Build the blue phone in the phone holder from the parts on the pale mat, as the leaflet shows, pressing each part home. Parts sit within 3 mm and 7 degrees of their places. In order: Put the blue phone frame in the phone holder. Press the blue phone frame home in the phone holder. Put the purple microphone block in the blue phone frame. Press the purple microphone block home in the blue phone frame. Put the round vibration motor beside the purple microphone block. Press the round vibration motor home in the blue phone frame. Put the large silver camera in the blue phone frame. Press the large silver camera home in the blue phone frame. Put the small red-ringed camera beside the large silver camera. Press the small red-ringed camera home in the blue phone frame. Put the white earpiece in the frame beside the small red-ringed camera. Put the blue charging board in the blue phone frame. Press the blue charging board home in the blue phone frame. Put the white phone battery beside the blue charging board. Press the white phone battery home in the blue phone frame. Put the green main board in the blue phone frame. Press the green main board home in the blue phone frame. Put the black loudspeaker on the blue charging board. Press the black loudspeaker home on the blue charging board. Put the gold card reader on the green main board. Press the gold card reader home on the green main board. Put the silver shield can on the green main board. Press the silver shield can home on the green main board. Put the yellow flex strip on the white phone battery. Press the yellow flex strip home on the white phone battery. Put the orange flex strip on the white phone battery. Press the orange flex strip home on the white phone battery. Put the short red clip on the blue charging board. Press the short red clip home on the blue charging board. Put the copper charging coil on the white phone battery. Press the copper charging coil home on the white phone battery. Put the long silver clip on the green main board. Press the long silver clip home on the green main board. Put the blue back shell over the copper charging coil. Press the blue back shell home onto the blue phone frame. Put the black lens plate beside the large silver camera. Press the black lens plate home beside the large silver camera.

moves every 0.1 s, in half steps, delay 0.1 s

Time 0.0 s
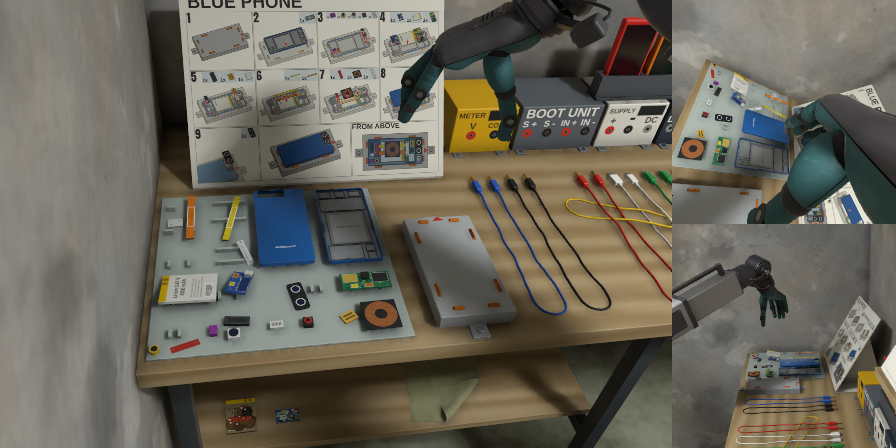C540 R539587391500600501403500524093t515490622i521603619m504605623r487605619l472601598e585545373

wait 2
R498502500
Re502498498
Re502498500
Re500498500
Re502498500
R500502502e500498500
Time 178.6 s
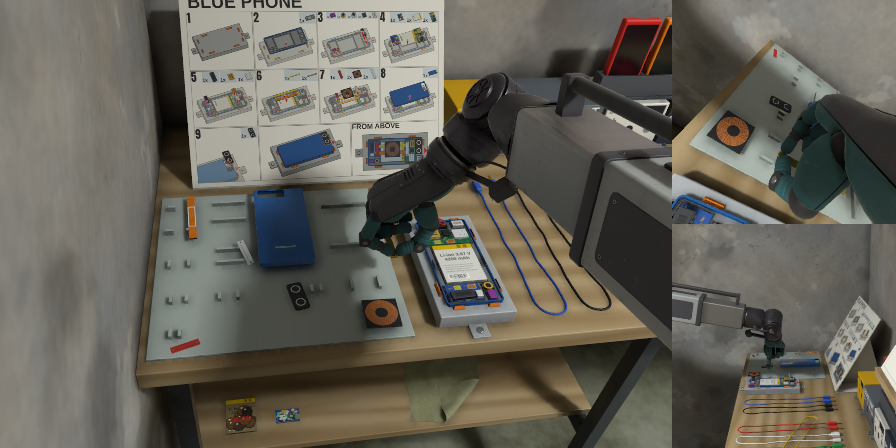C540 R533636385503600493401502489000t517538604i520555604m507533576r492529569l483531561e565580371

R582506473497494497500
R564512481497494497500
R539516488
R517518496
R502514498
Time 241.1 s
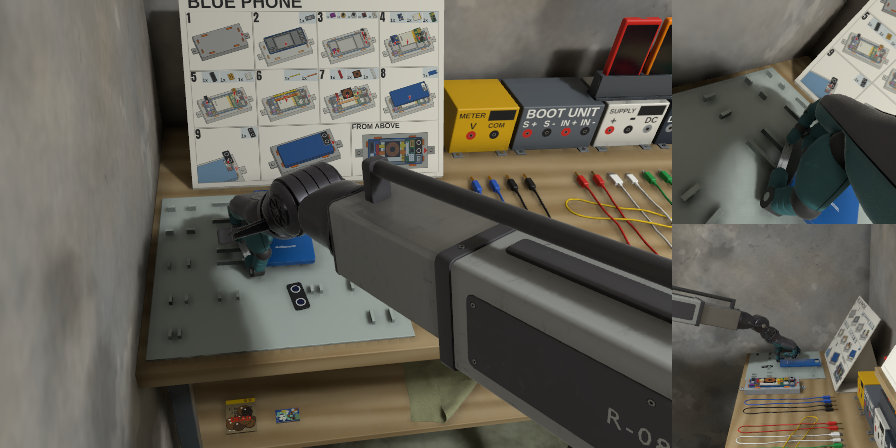C540 R477648398486599505456490589014t517524604i517572605m507534579r492529571l483531564e513593353

R498488500
R498488500
R500490500
R500494500t500503499i500497499
hold
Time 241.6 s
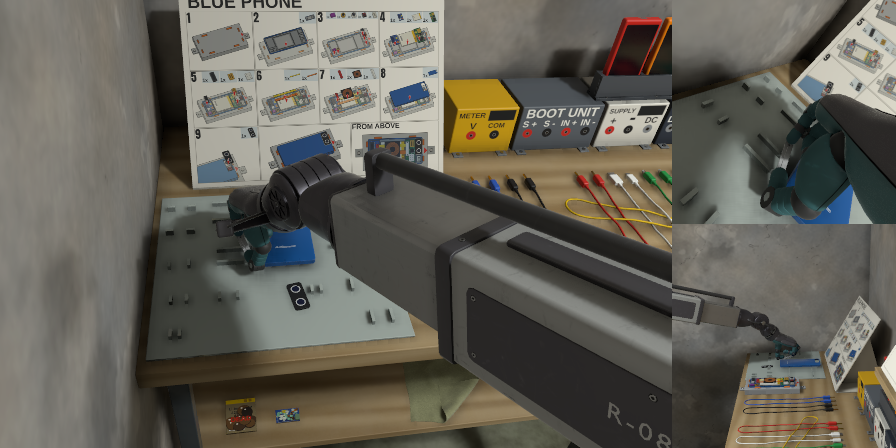C540 R477645397486599505456490589013t517524604i517571605m507534579r492529571l483531564e513591353

Rt501503499
Rt501499501i500500501m500501506r499502507l499501507
Rt500499501i500501501
Rm500501505r499502504
Rm500501503r500500501
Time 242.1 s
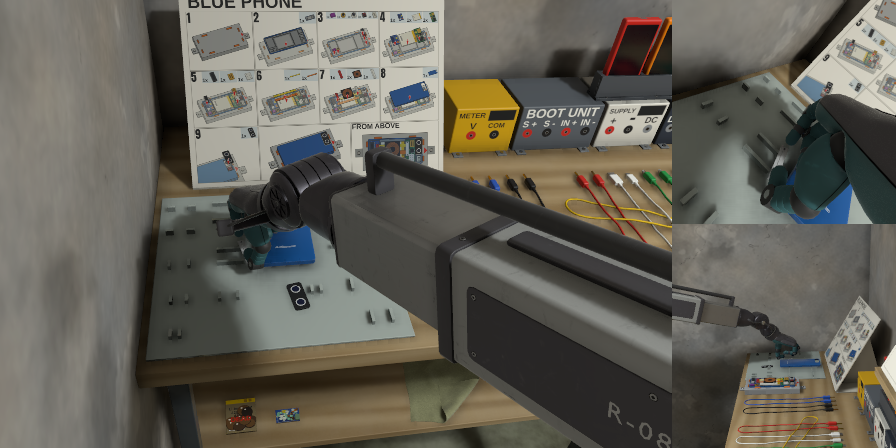C540 R477645397486599505456490589011t517526604i517570605m507535584r491531578l481532570e513591353

Rt500499500m499501502
Rt499496500i499504500
Rt499493502i499507500m500501501
Rt499493502i499508500
hold
hold
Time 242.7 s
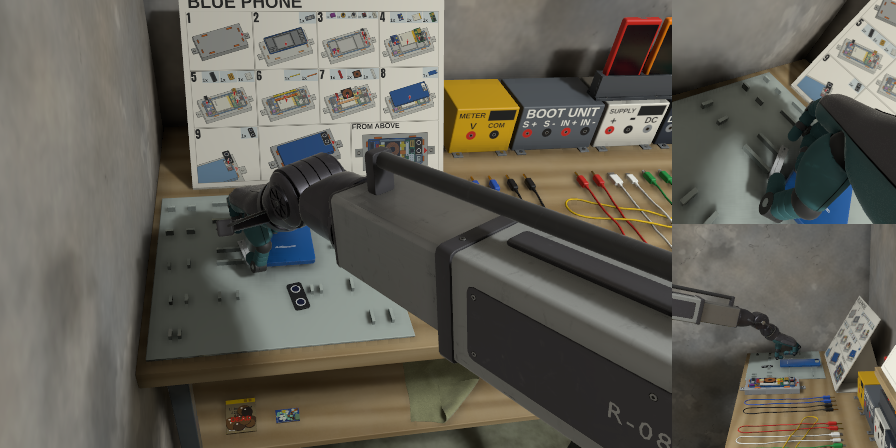C540 R477645397486599505456490589024t516518606i516578605m506536587r491531578l481532570e513591353

hold
R498498500
R498494500
R498486500
R500480500
R500482500
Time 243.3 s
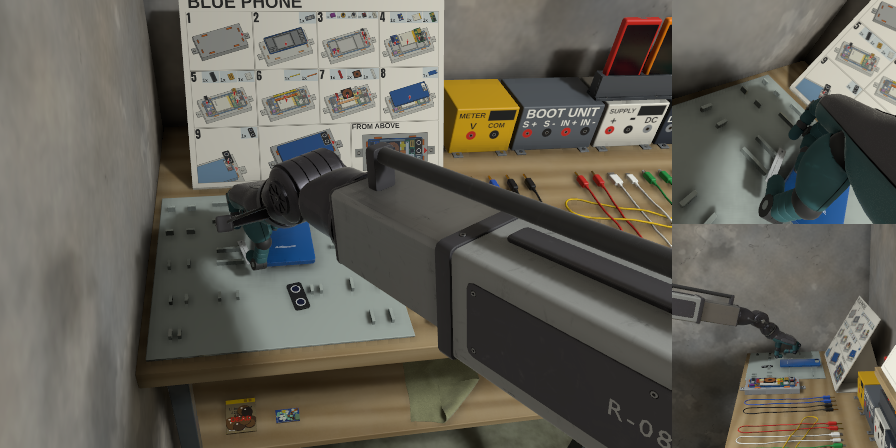C540 R477642397486599505456490589025t516518606i516579605m506536587r491531578l481532570e514589353

R498488500
R498494500
hold
hold
R498510502498502498500
R497522503497504495500i500499500
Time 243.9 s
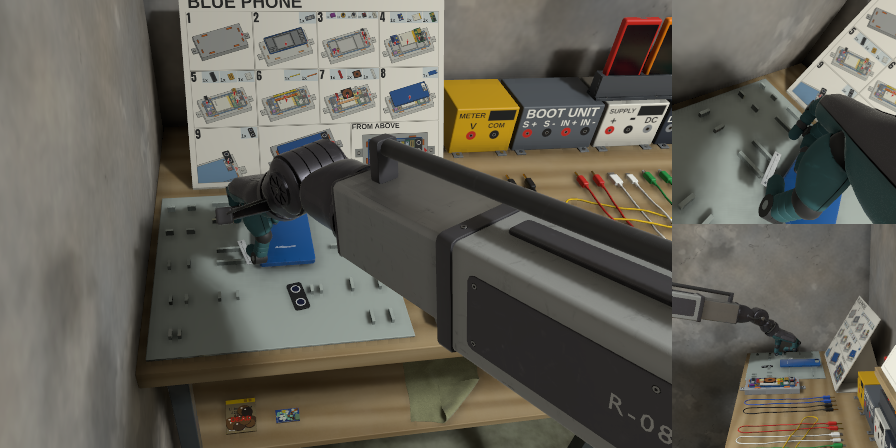C540 R477641397486599504457490589025t516518606i516579605m506536587r491531578l481532570e513588353

R497528503497504493500
R498528502497504495500
R498522500
R498516500
R498510502
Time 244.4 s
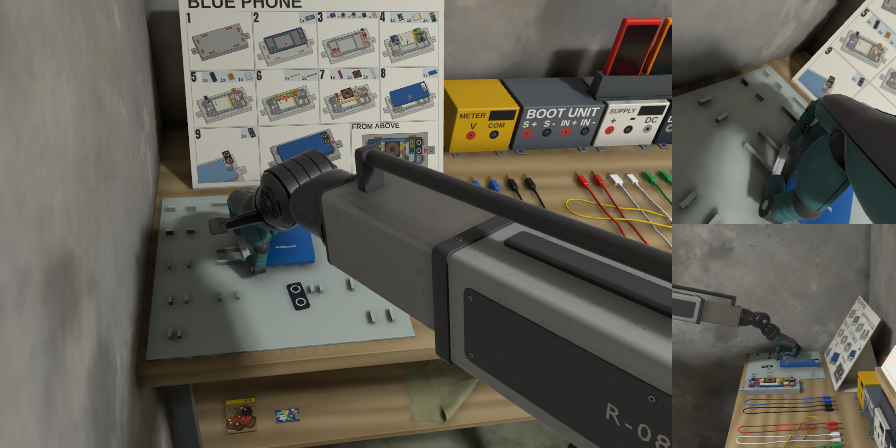C540 R477647398489599502459493591024t516518606i516578605m506536587r491531578l481532570e511592354

R498508502
R498506500
R498506500
R498506500
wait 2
Rt501503499i500496500
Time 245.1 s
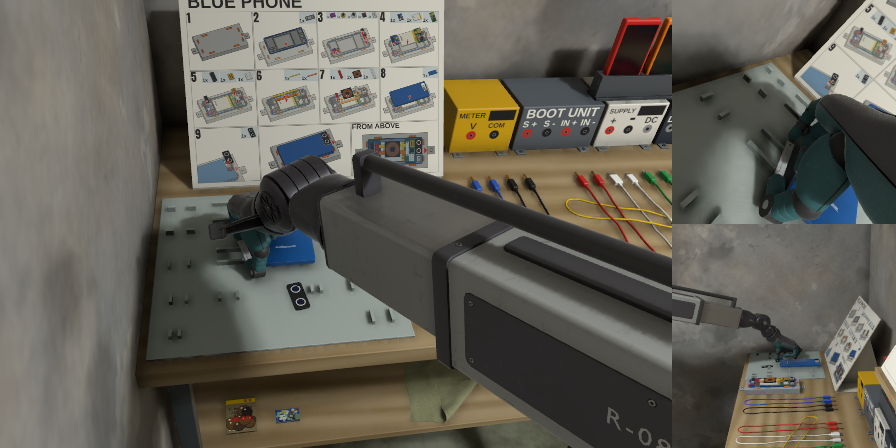C540 R477649398490599502459494591024t516518606i516578605m506536587r491531578l481532570e511593354

R500504498t501504498i501495500
R500504498500500500500t501504498i501495500
Rt501504499i501495500
R498502500t500501500i500498499
Rt500504499i500495498m500499496r500499496l501500497
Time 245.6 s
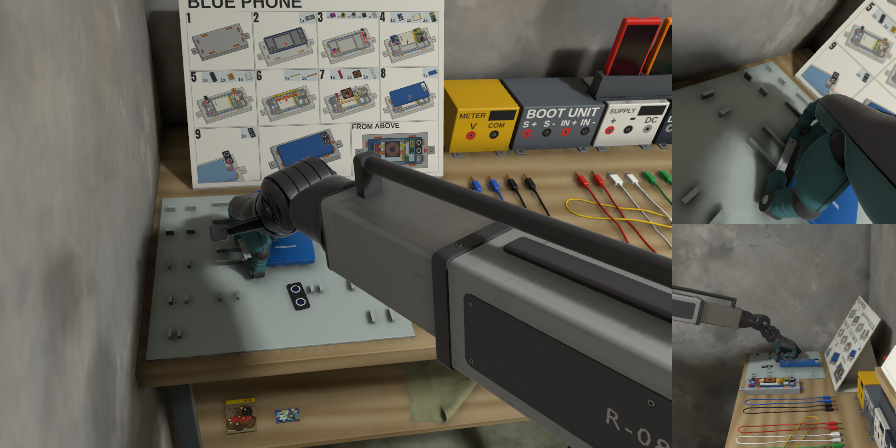C540 R477649397490599502459494591016t517523604i517572605m506536587r491531578l481532570e511593354

Rt500504499m500498496l502499496
Rm500498496r500499496
Ri500498500m500498496r500499496l501500496
Rt500502499i500498500m500498496r500499496l501500497
Rt500503499i500498500m500499496r500499496l501500497
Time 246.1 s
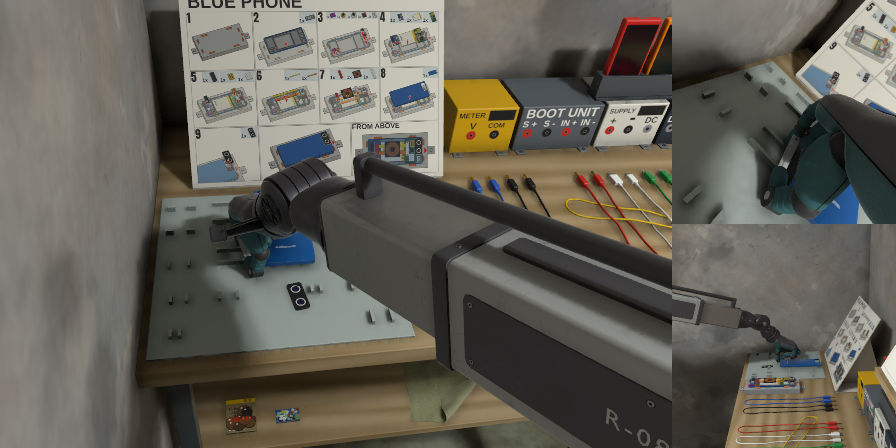C540 R477649397490599502459494591010t517525604i518568604m507533580r492529572l483531564e511593354

Ri500498500m500499497r500499496l501500498
Ri500499500m500500497r500500497
Rm500501499l501500501
Rt500501500i500500501m500501502r500501500l500500503
Ri500501501m500501503r500501502l500500504
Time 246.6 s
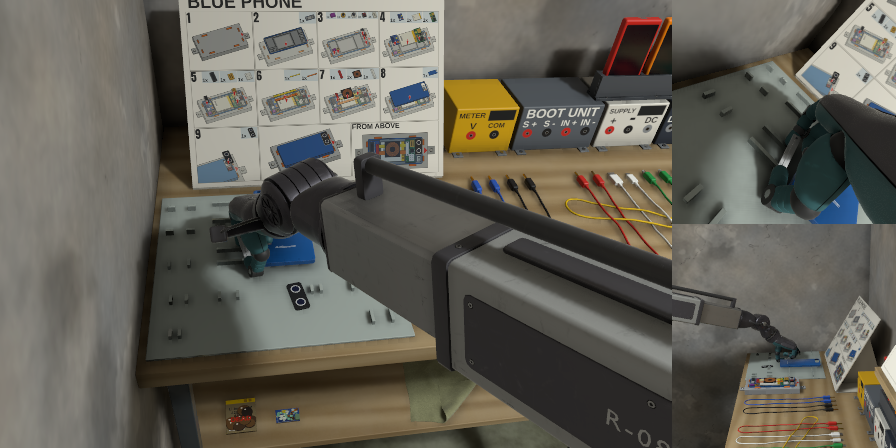C540 R477649397490599502459494591009t517527604i518567604m507533577r492529570l483531562e511593354

R499502504500506498500t500499500m500501505r500501503l500501505
R501502504500514498500i500501500m500501505r499501503l500501504
R502502502500518500500m500501504r499501503l500501504
R502502502500520500500m500501503
R502502500500520500500r500500501
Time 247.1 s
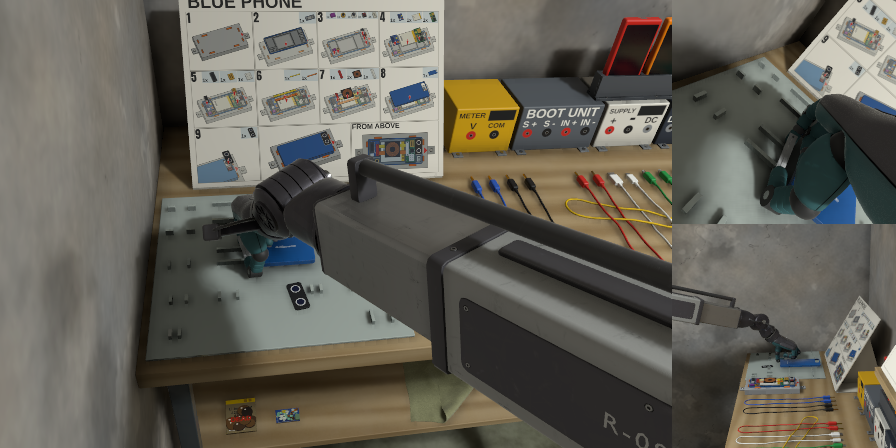C540 R478649398490599503470494595012t517525604i518569605m507535584r491531576l482532568e509593352

R502502502500518500500
R502502502500518500500t500501500i500501500m499501503r500500502l500501502
R500500502500516498500t500501500
R500500500
hold
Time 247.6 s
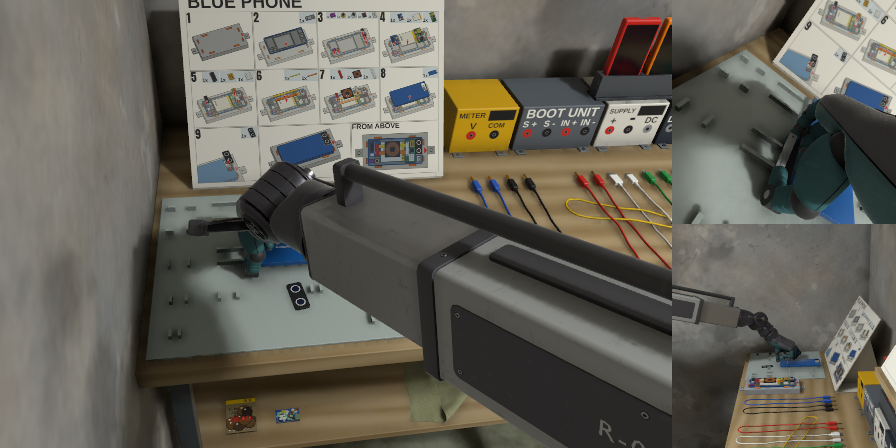C540 R479649398491599505483494598012t517526604i518570605m506536587r491531578l482532570e507593351

Rl501500501
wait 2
R498500500500502500500t500499500
R498500502498502500500t499496500i499504500
R495498503496500499500t499493502i499507500
R495498503496498499500t499493502i499508500
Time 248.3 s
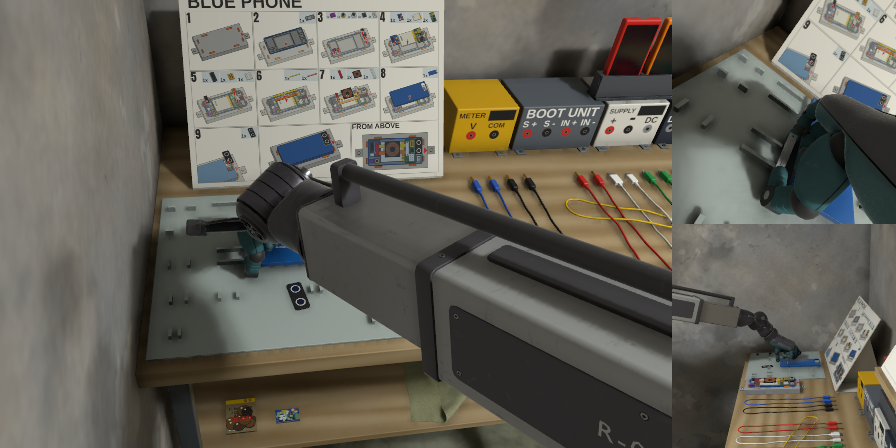C540 R479649398491600504484495599015t517524604i517572605m506536587r491531579l482532570e506593352

R495498503497498497500i499505500
R495498503497498497500
R495498505496498499500
hold
hold
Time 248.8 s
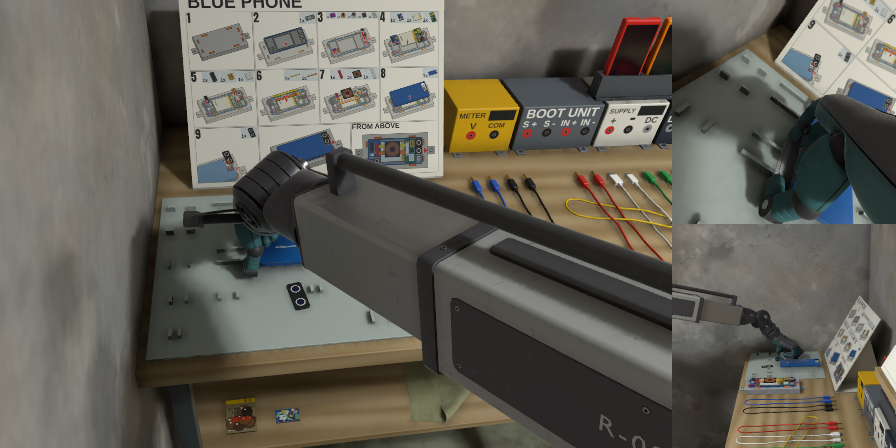C540 R478648399493600500482498598024t516518606i516578605m506536587r491531579l482532570e505592354

hold
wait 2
R499502496500494500500t500502499i500497500
R499504494500490500500i500497499m500500499r500500498l500500499
R499506496t500501500i500499500r500500499l500500501
R498508500i500499500l500500501
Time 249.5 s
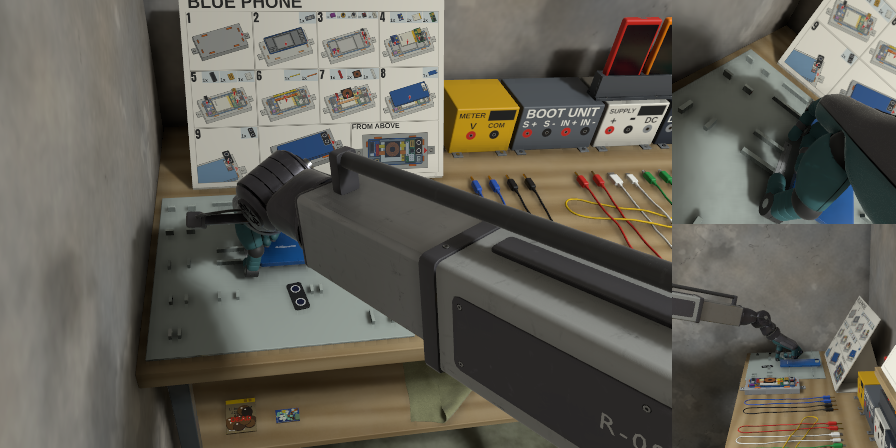C540 R478649398492600500478498597021t516520605i516576605m506536587r491531578l482532570e506592354

hold
Rt501500500m500500501
Rt501503499i500497500
Rt501504499i501495500
Rt501504499i501495500
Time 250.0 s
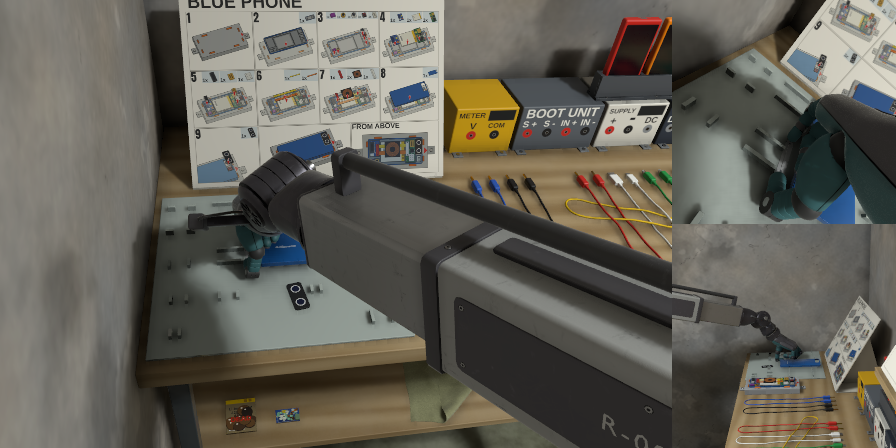C540 R478649398492600500478499597019t516521605i517574605m506536587r491531578l482532570e506592354

Ri500498499m500500499r500500499l501500499
Ri500497499m501499497r500499496l501500497
Rt500503499m501498496l501499497
Rm500498496r500499496l501499496
Rm500499496r500499496
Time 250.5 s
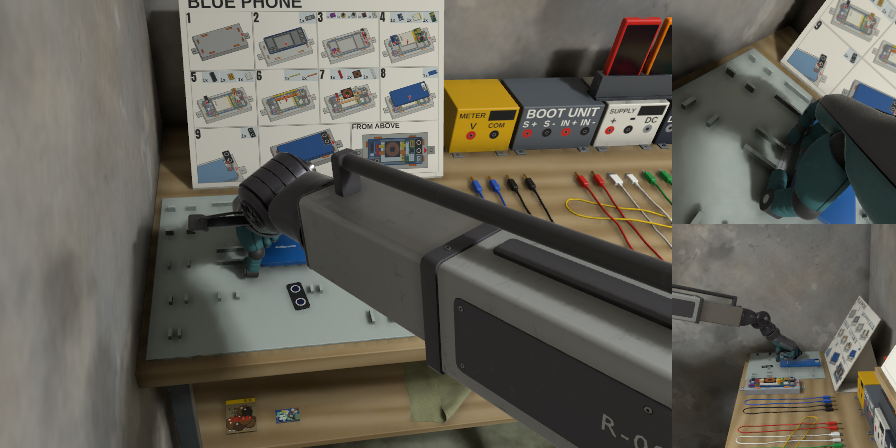C540 R478649398492600500478498597015t517523604i517572605m507534582r491530574l482531566e506592354

Rr500499496l501500498
R500498502m500500497
R500488502
R506470501500496498500
R514448501500490500500r500500498l501500500
R526444502500484500500t500502500i500498500
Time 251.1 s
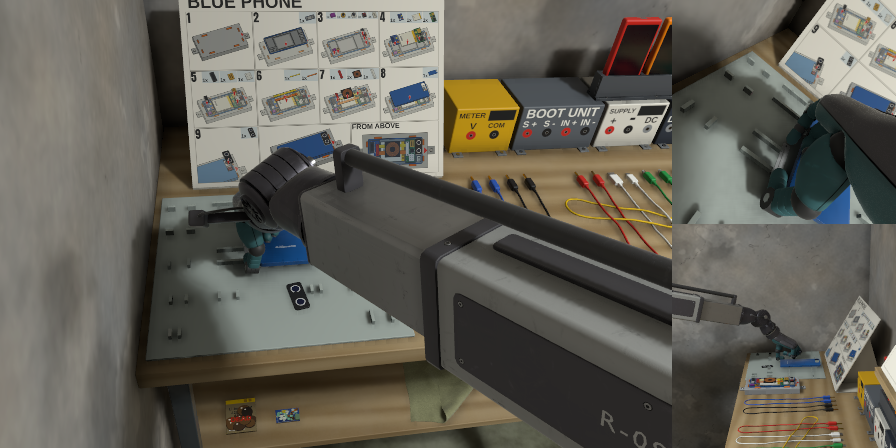C540 R479645398493600500475498597012t517525604i517570604m507534579r492530572l482531564e508587354

R522466503500486500500t500499501i500501501m500501504r500501502l500501503
R508490502t501500501i500500501m500503508r500502506l499502507
hold
Rt500499500i500501500m500501503l500501504
R492508498500502500500t499496501i499504500m500501501
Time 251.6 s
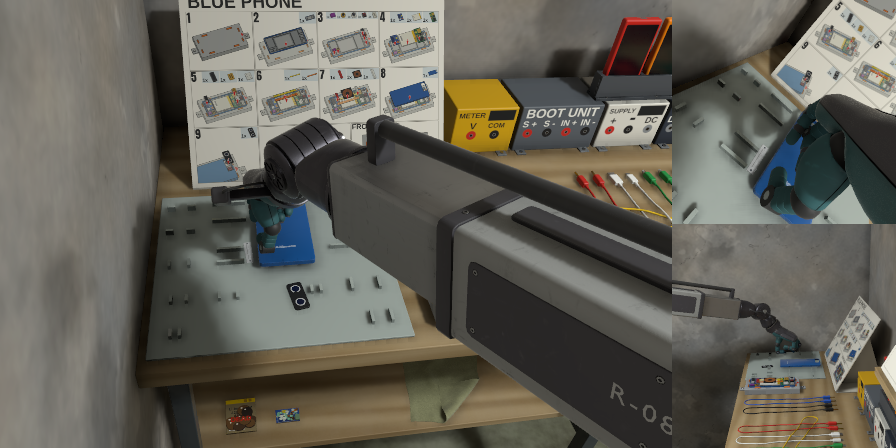C540 R482639399493600500468498595013t518525605i517570605m507536586r492532577l481532570e512583354

R484518498498506500500t499495501i499505500
R478524499498510500500
R476524499498510500500
R482524498
R490524498500502498500
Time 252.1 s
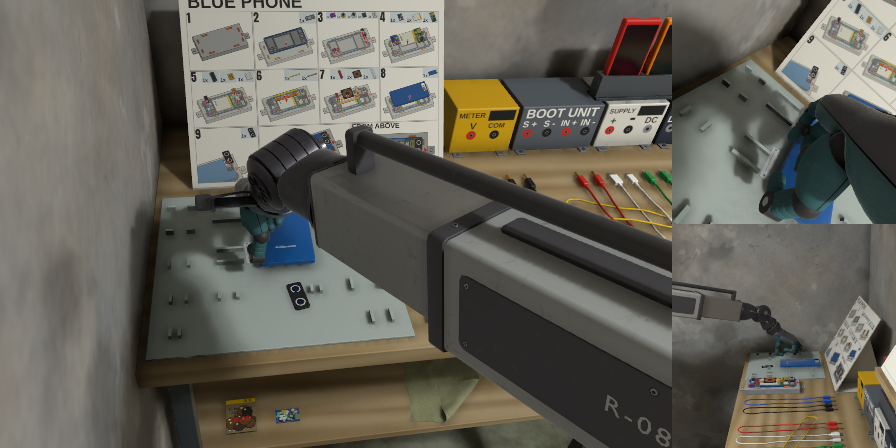C540 R478644398493600499474500597021t517520605i517575605m507537586r492532578l482532570e507588354

R496522499
R498516500
R500510500
hold
hold
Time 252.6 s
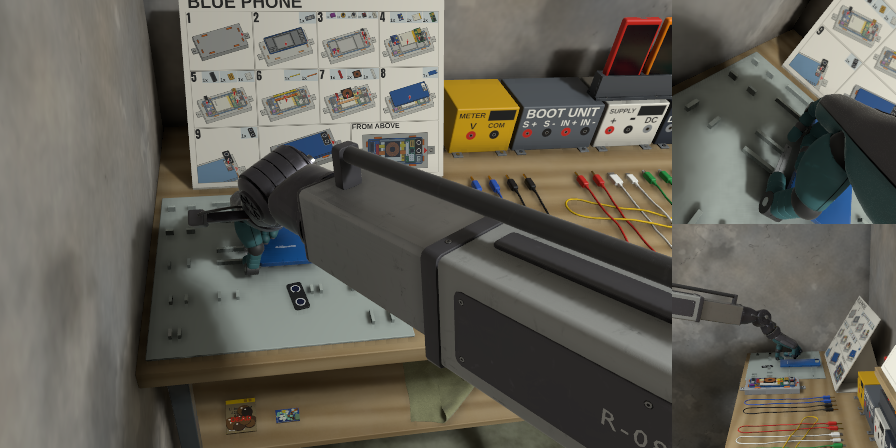C540 R478648398493600499475499597021t517520605i517575605m507537586r492532578l482532570e506591354

R500504500
R500508498500502500500
R498508500
R498508500
hold
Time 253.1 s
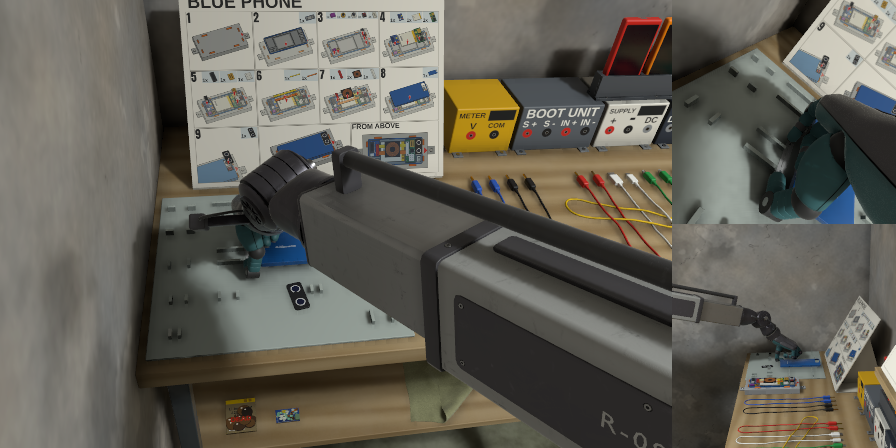C540 R478649398493600499475499597021t516520605i517575605m507537586r492532578l482532570e506592354

hold
Rt500501499i500498500
Rt501504499i501495500
hold
Rt501504499
Rt500499500i500499500
Rt500502499i500497499m500499499r500499499l501500499
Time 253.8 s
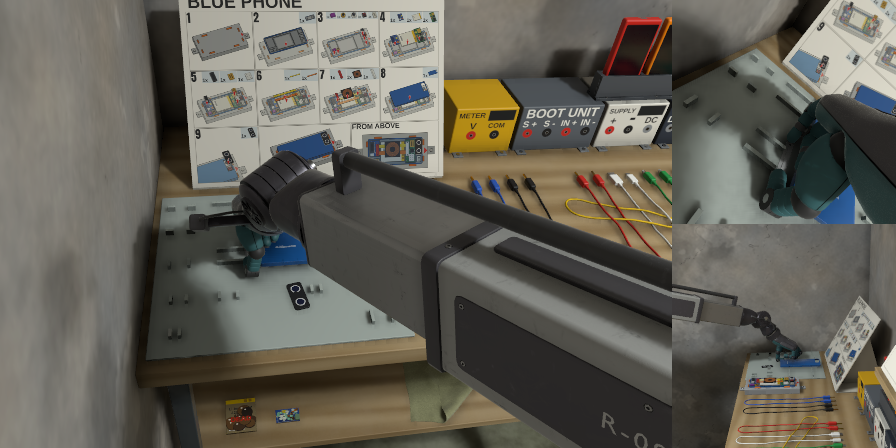C540 R478649398493600499475499597018t517523604i517574605m507537586r492532578l482532570e506592354

Rt500504499i500496499m500498496r500499496l501499496
Ri500495499l502499496
Rm500498496r500499496l502499496
Rm500498496r500499496l501499496
Rm500498496r500499496l501499496
Rm500499496r500499496l501500497
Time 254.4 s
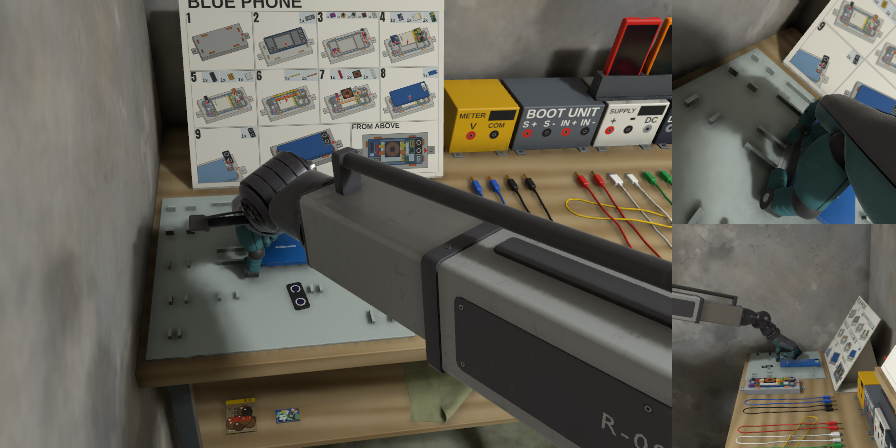C540 R478649398493600499475499597015t517523604i517573605m507534580r492530572l483531564e506592354

R498504500500500500500m500499496r500499496l501500497
R498504500502500500500
Rt500504499m500500496r500500496l500500498
hold
hold
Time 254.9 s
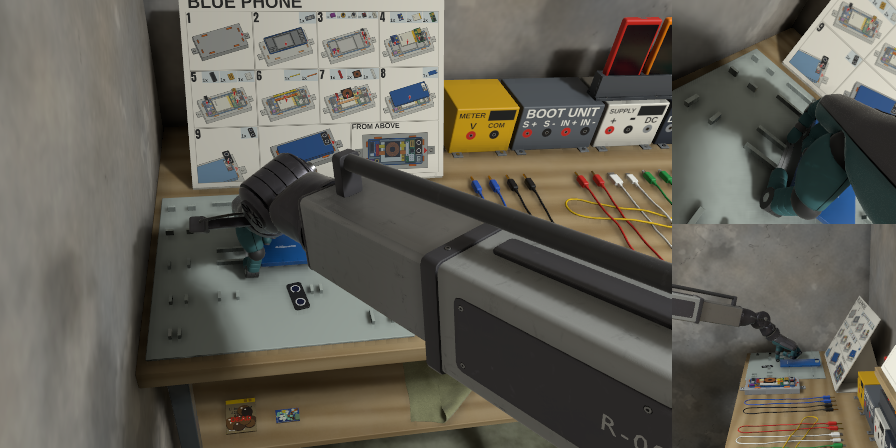C540 R478649398493600500475498597014t517524604i517573605m507533574r492529567l483530559e506592353

R498500500i501495499m500500499r499500497
R498498500
R498496502
R500492502
R500488500
R500484500
R498484500
